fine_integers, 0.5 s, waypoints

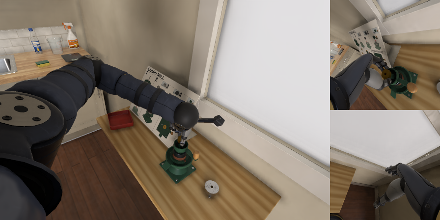R 547 17 549, 0 0 -100, 100 0 0, 96, tips 15 -12 123, 21 106 124, 4 106 125, -13 107 122, -28 104 102. L 443 431 181, 0 0 -100, -38 -93 0, 27, tips 15 -24 124, 24 -67 125, 5 -66 125, -10 -42 56, -22 -42 51. Camera 195 12 661, 30 75 -59, 94 -34 5
54667,1698,54867,-22207,-22214,8,9600,1493,-1202,12307,2112,10563,12425,394,10632,12533,-1256,10667,12163,-2816,10434,10224,44254,43111,18081,-30780,6061,-9,2712,1462,-2430,12431,2376,-6653,12504,522,-6632,12528,-1027,-4197,5600,-2201,-4173,5097

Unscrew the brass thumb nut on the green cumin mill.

54680,1730,54867,-22213,-22220,3,9600,1492,-1201,12307,2113,10562,12425,393,10631,12533,-1256,10666,12164,-2816,10434,10224,44141,43113,18023,-24214,20119,29,3535,1407,-2217,12424,2373,-7197,12507,545,-7167,12534,-1026,-4095,6001,-2201,-4072,5396
